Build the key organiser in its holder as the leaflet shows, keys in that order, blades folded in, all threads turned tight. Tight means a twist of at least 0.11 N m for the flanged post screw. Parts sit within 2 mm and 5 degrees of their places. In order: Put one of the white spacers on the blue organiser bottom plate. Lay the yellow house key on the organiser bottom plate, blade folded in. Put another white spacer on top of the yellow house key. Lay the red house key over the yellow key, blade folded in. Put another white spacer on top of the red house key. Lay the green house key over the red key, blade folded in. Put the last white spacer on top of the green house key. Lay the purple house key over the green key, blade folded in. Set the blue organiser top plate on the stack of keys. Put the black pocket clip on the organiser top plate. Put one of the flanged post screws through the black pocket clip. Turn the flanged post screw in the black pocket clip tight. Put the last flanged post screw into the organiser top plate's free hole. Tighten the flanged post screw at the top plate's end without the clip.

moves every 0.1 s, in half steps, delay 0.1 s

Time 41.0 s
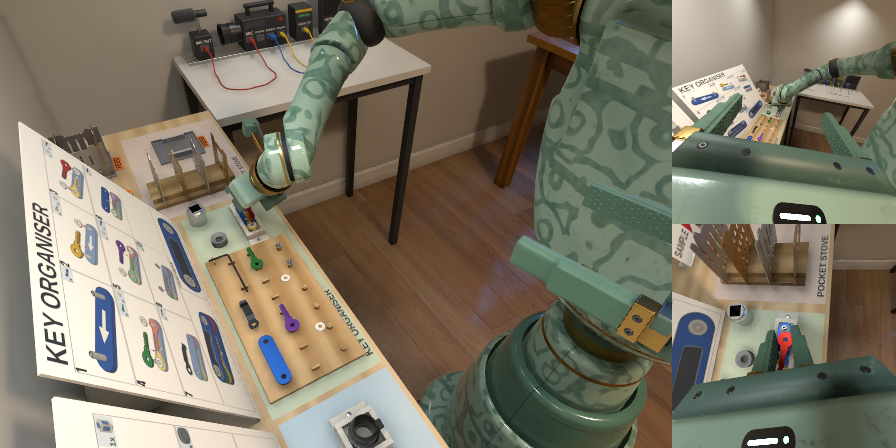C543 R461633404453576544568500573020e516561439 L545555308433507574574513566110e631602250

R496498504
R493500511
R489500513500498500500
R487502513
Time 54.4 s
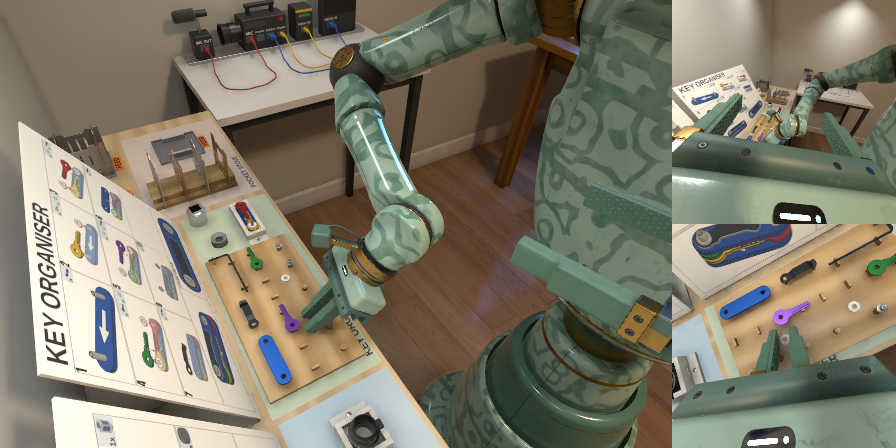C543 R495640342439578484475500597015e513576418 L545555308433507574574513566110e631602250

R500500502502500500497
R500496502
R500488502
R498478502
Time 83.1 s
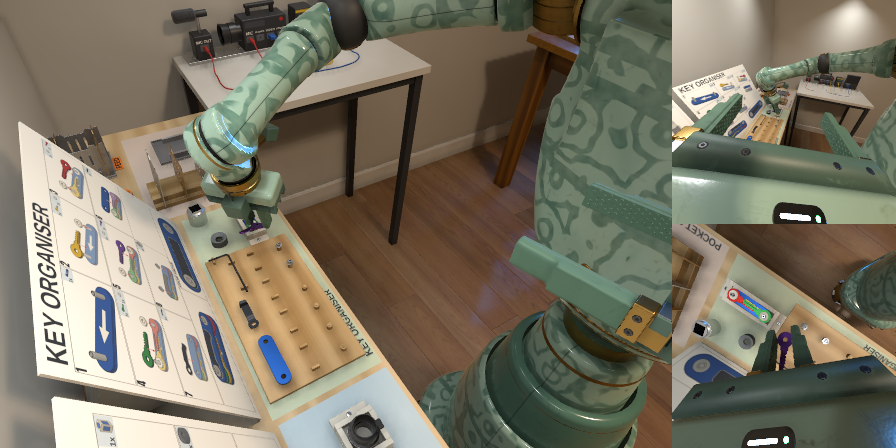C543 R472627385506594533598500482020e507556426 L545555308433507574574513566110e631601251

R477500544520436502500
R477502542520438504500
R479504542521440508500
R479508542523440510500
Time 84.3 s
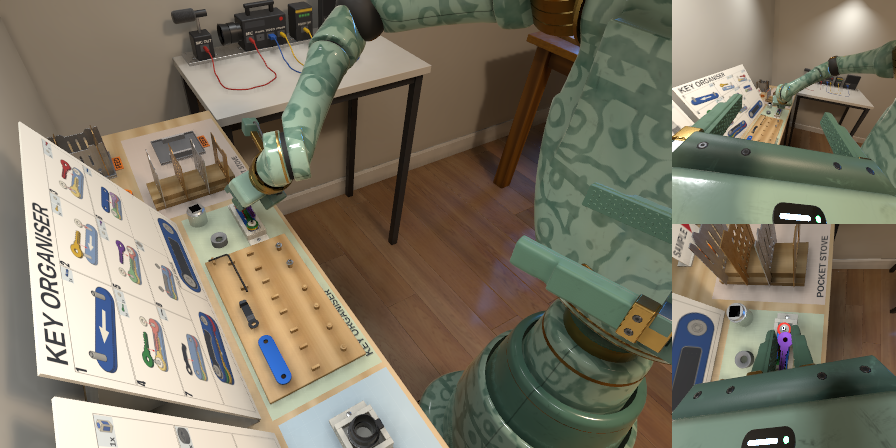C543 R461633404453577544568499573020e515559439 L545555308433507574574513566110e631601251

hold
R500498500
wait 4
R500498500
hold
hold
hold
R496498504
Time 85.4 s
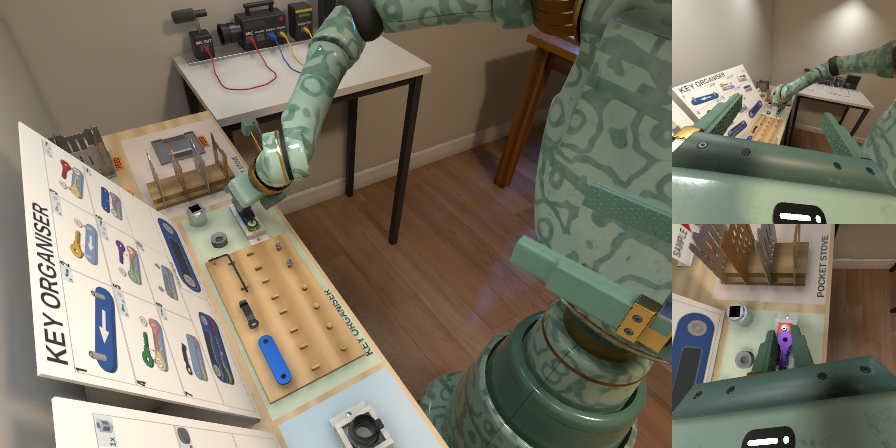C543 R461633404453577544568499573020e515559439 L545555308433507574574513566110e631601251

R493500509
R489500513498502500500
R489502513
R491502511500502500500
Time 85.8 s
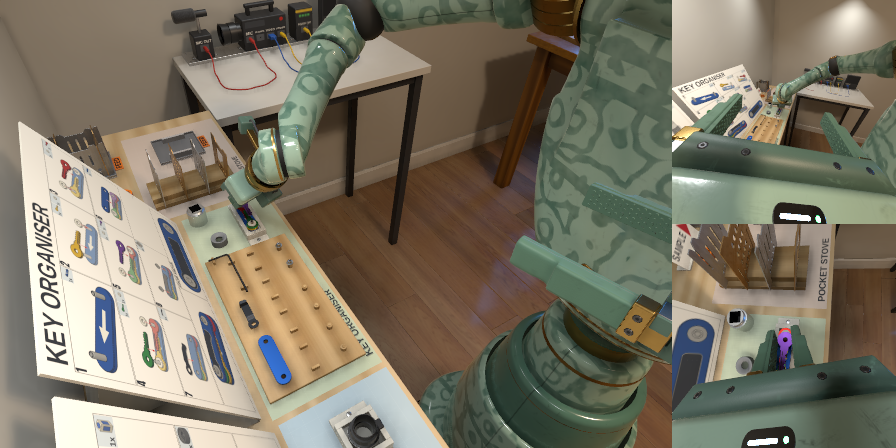C543 R459633406454577544569500573020e515558440 L545555308433507574574513566110e631601251

R494502506
R498502504
hold
R500502502
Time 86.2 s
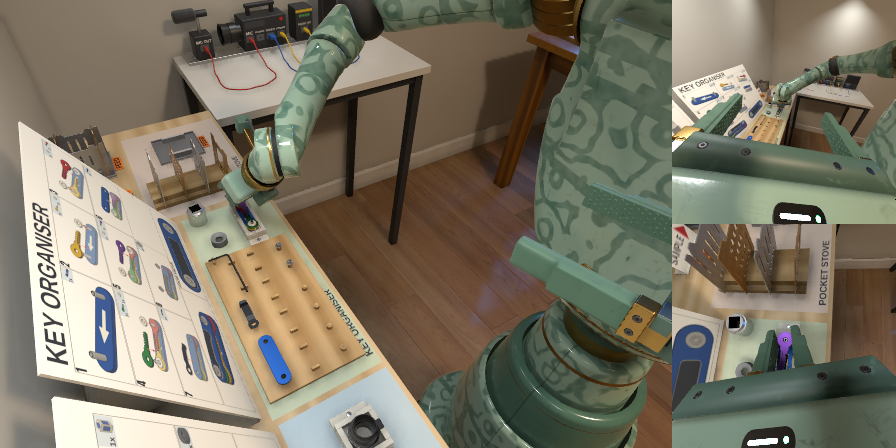C543 R458634407454577544569500572020e515558440 L545555308433507574574513566110e631601251

hold
R500504500
R500504500
R502506500
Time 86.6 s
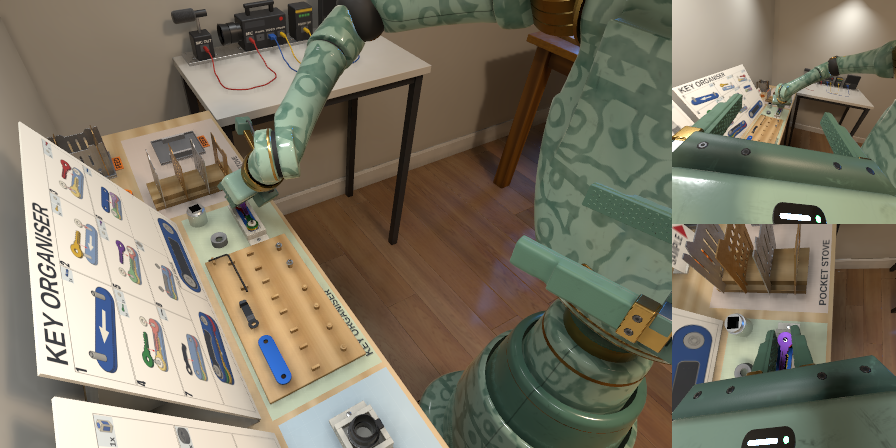C543 R458635408454577544569500572020e515559439 L545555308433507574574513566110e631601251

R502508500
R500506500
hold
hold
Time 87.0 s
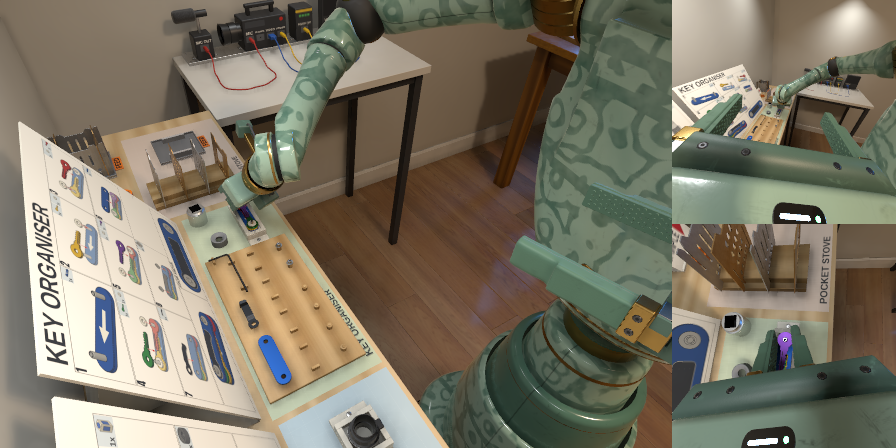C543 R458636408454577544569500572020e515559439 L545555308433507574574513566110e631601251

hold
R502498500500500500510
R502498500500500500508
R500500500
hold
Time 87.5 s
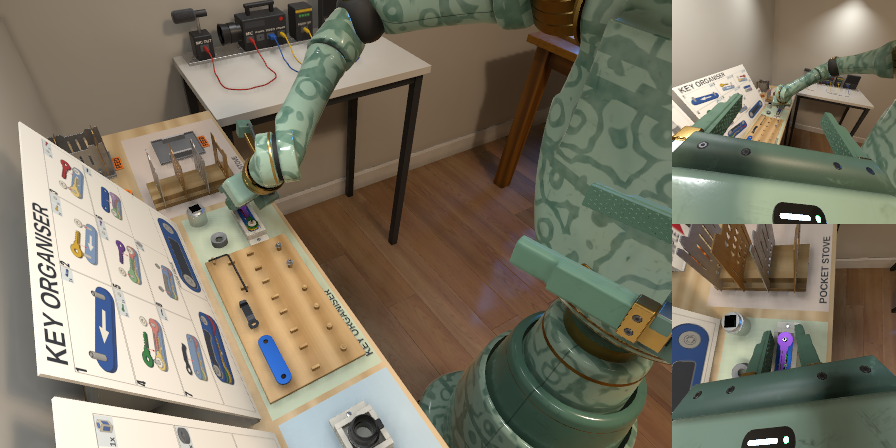C543 R458636408454577544569500572028e515559439 L545555308433507574574513566110e631601251

R500498500
R500494500
R502490500
R502484498
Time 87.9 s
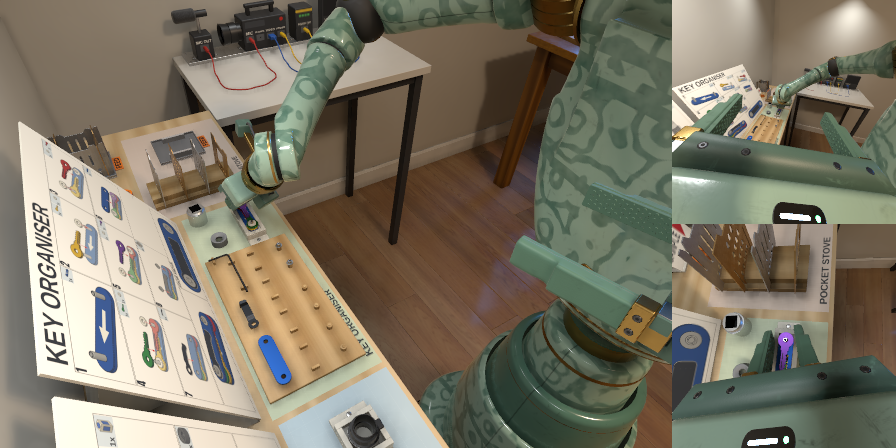C543 R458635408454577544569500572028e515559439 L545555308433507574574513566110e631601251

R503478492500504500506
R508478479500510500500
R513480465498514500500
R518484448498520498500
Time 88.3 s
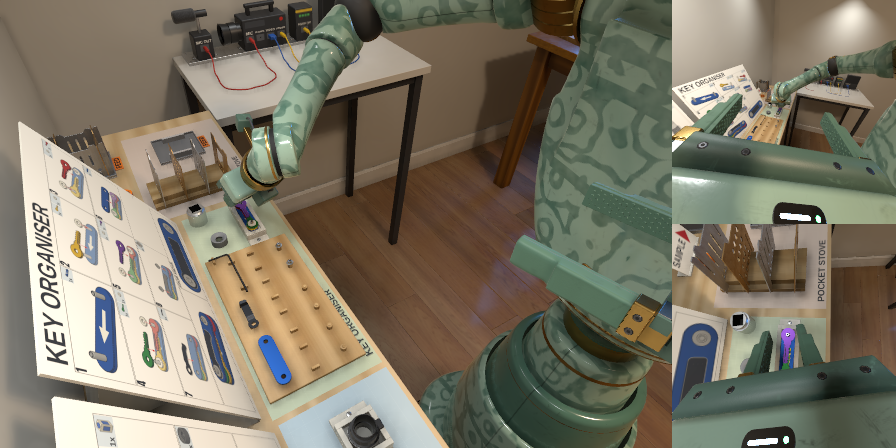C543 R459631404456577546573500569034e514559438 L545555309433507574574513566110e631601251

R522490440498526498500e472510442
R521496438500526498500
R520498444500522498500
R515500461498516498500
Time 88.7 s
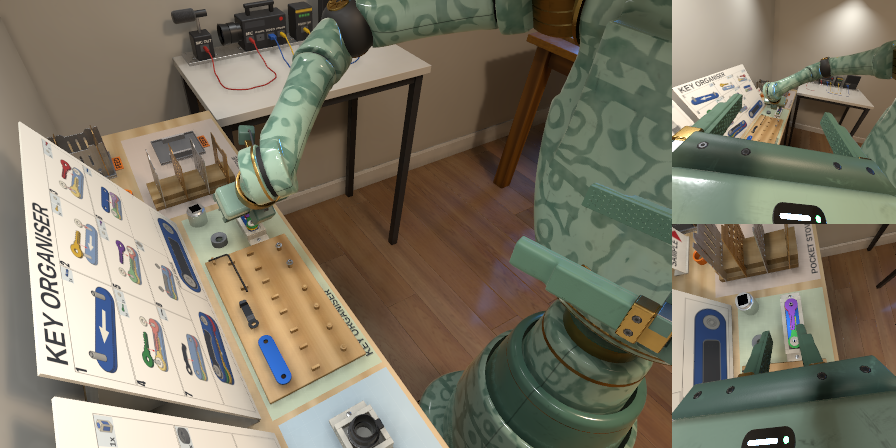C543 R463629391466578552584500555034e509561427 L545555308433507574574513566110e631602250

R510500477498510500500
R505498488500506500500
hold
hold
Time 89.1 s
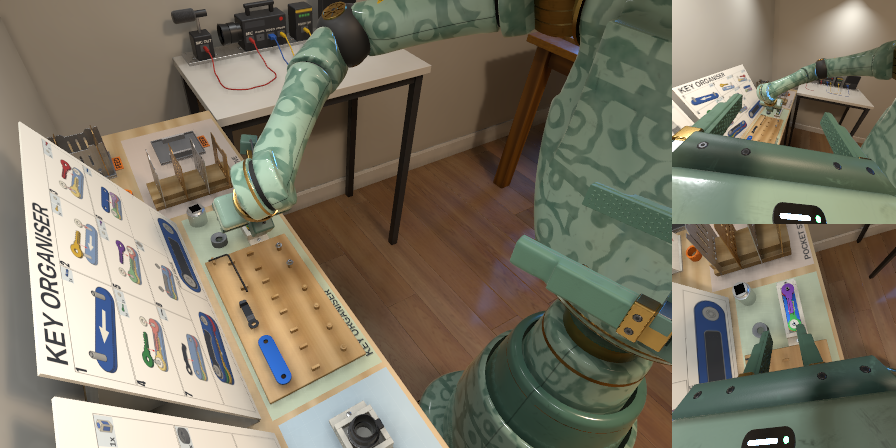C543 R465629387470579554587500549034e507562421 L545555308433507574574513566110e631602250

hold
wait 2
R505500490
R510498473
R514496451
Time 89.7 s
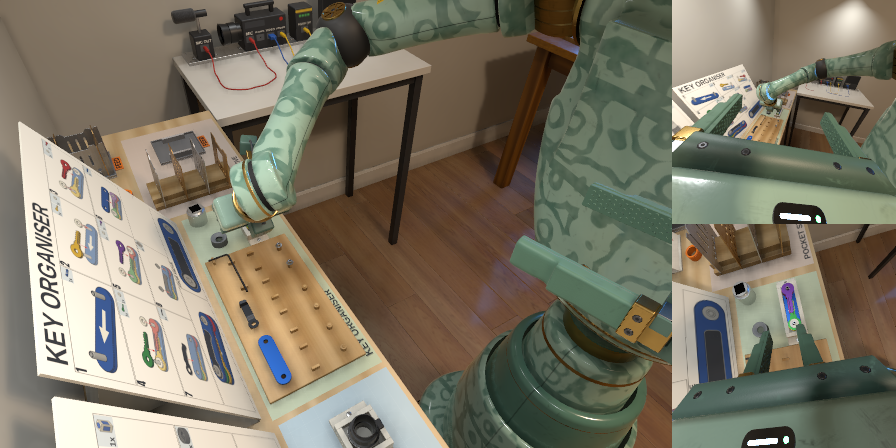C543 R466629386470579554587500549034e507562420 L545555308433507574574513566110e631602250

R521494430502500502500
R528494414
R529494406502500502500
R529496404
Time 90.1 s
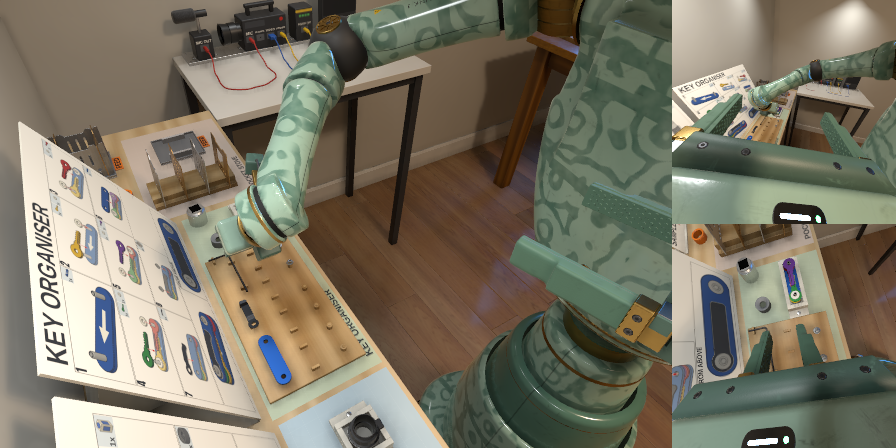C543 R470628372469578555587500549034e505563409 L545555308433507574574513566110e631602250

R529500406502500502500
R531508405504500502500
R529512406
R529514408502498502500
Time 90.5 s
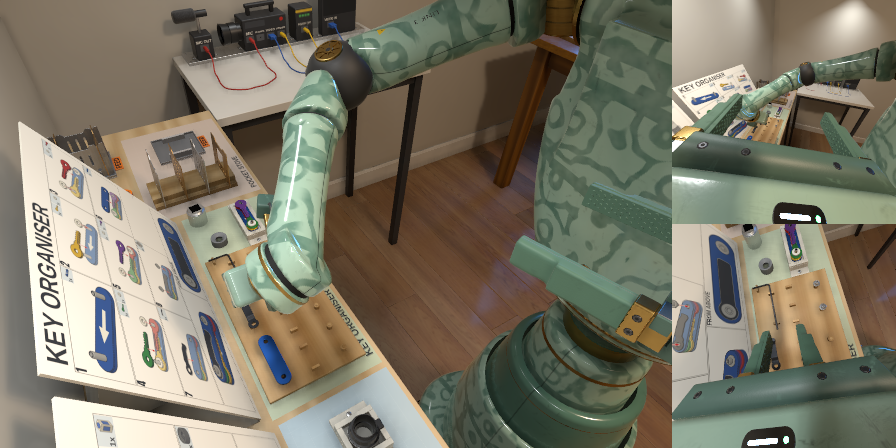C543 R476629351469576557587500549034e505565388 L545555308433507574574513566110e631602250

R530516414
R525518428500500502500
R518518444
R510516469
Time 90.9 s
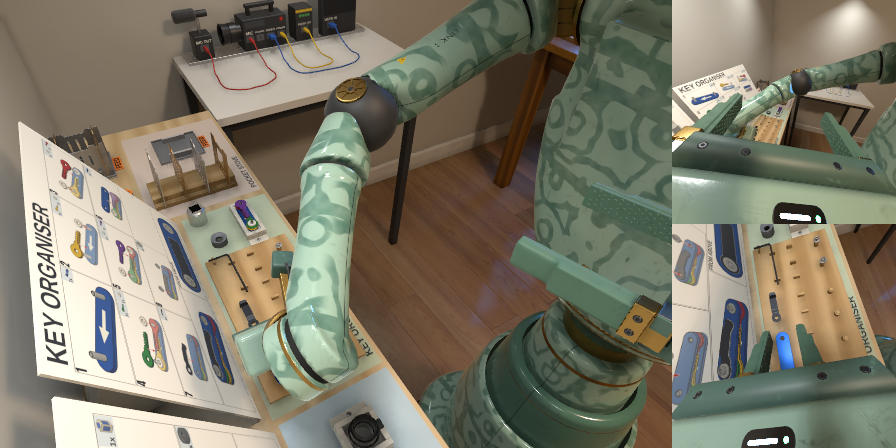C543 R482632332468575558587500549034e513568368 L545555308433507574574513566110e631602250

R503510488500498500500
R500504498
hold
hold
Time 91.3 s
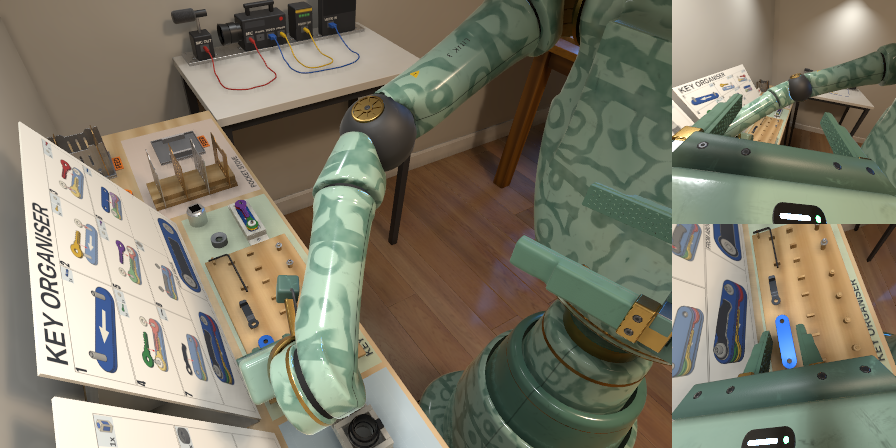C543 R483635328467574558587499549034e517569362 L545555308433507574574513566110e631602250

R500504500
R498510500
R498514502
R500516502500498500500
